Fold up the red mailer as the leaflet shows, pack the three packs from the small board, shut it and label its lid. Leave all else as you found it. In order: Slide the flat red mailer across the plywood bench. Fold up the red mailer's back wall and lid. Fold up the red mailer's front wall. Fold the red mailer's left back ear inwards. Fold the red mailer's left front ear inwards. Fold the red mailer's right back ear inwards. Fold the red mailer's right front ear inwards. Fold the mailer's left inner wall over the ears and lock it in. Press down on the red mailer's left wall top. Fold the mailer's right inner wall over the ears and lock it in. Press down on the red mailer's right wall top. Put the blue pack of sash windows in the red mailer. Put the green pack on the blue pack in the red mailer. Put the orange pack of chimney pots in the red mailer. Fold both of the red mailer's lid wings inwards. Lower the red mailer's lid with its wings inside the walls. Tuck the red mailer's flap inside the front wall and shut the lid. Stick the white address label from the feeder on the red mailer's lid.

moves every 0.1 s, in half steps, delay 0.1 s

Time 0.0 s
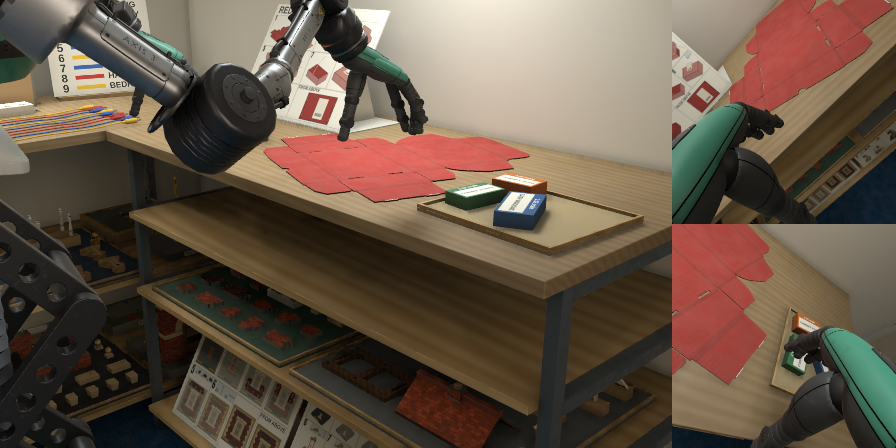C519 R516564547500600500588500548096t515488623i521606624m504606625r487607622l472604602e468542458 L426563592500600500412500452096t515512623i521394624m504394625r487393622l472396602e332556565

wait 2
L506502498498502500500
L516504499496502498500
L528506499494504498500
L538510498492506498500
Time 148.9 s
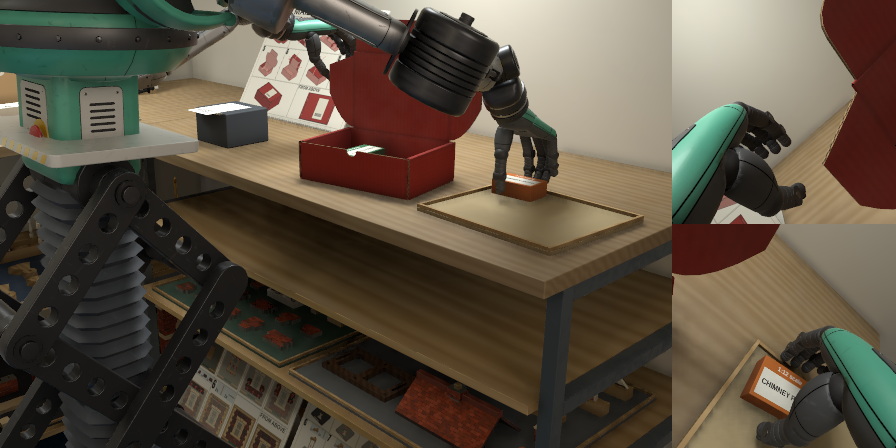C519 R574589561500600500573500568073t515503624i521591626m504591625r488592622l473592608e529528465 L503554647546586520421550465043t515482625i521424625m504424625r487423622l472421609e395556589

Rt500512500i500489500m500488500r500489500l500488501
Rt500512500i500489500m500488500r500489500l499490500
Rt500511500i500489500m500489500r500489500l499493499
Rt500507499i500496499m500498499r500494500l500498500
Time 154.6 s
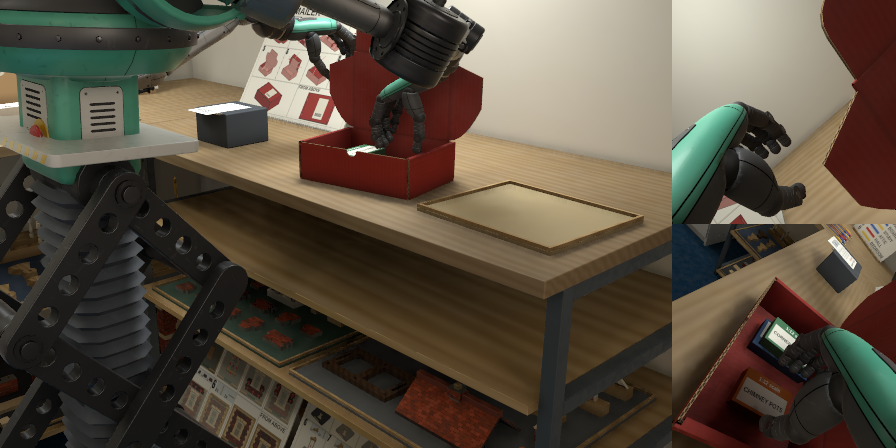C519 R527575583500600500422500563058t515510625i521583626m504583626r487584622l472586609e525524491 L503554647546586520421550465043t515482625i521424625m504424625r487423622l472421609e395556589

R555460437504554510500t500503500r500498500l500499500e531494395
R566474423504564510500t500504500i500498500r500498500l500499500
R568476425506566510500t501511498i500494499m501496499r500497500l500497500
R567478439508566508500t500501500i500499500m500499500
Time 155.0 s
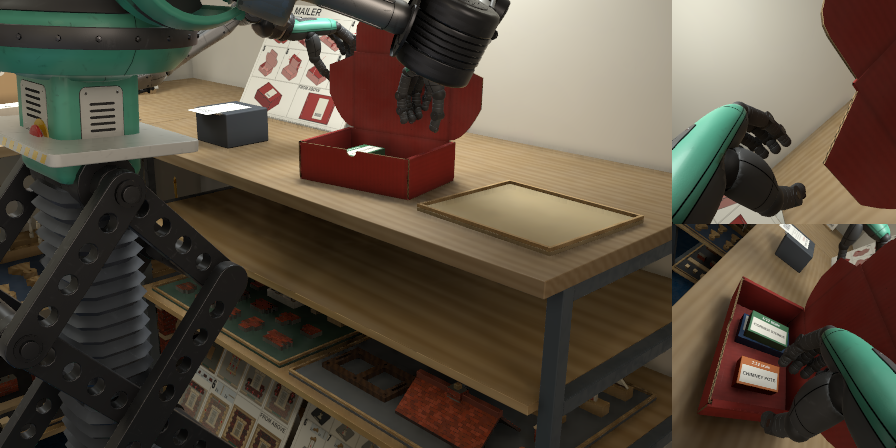C519 R537565572495600503448495585053t515513625i521582626m504582626r487582622l473585609e531522472 L503554647546586520421550465043t515482625i521424625m504424625r487423622l472421609e395556589

R568478455510566504500t500507499i500495500m500496500r500497500l500497500
R569478473514566499500t499497500i500499500m500498500
R571478487518564493500t500499500i500498500r500497500 L498500500500498500500
R566482507520560491500m500499500l500498500 L496500496500494500500
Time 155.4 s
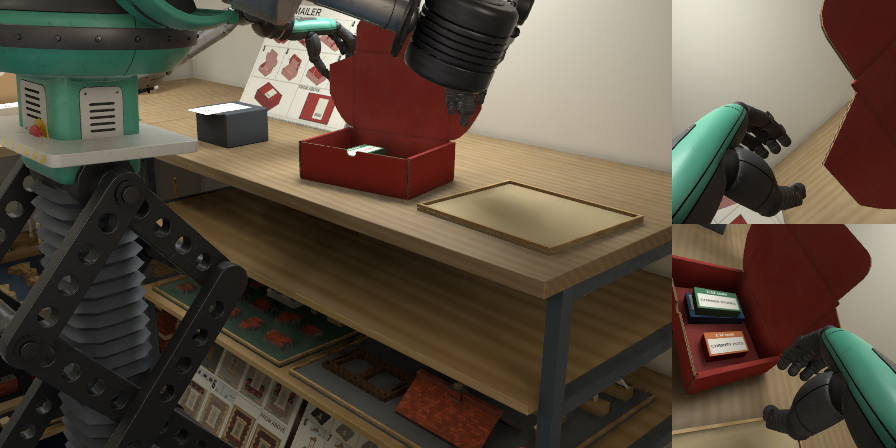C519 R552560562496599514495486599042t515520624i521577625m504578625r487579622l473581610e531520453 L503554647546586520421550465043t515482625i521424625m504424625r487423622l472421609e395556589

R561482527522552491500m500499500 L492500494500488500500
R553484555526538491500e501512524 L488500491500480502500
R548486578529528487500 L487500487500474502500
R546486592531522485500 L483502485500472500500
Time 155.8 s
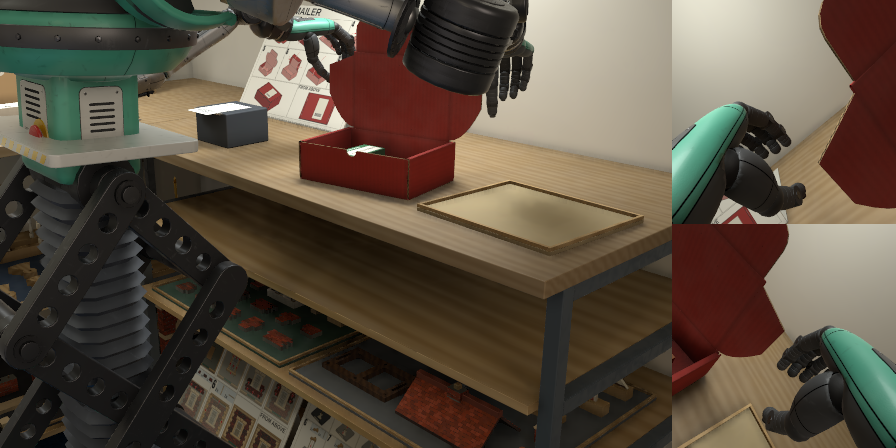C519 R566556568509595529530469590044t515517624i521577625m504577625r487577622l473579609e531521451 L502554646544587524424550458043t515482625i521424625m504424625r487423622l472421609e396558585

R540488588529520487500 L483500485500472500500
R523494557518512491500 L488500491500480500500
hold
R502500502502502498500 L498498498
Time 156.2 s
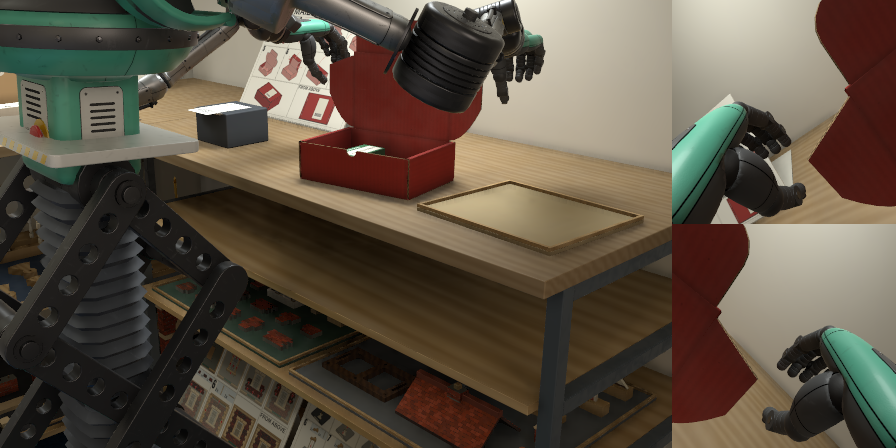C519 R574553585521587544538451578044t515517624i521577625m504577625r487577622l473579609e529527464 L498554644539587532433550445043t515482625i521424625m504424625r487423622l472421609e398562577

hold
hold
hold
hold
R484500509502500498500 L511500489
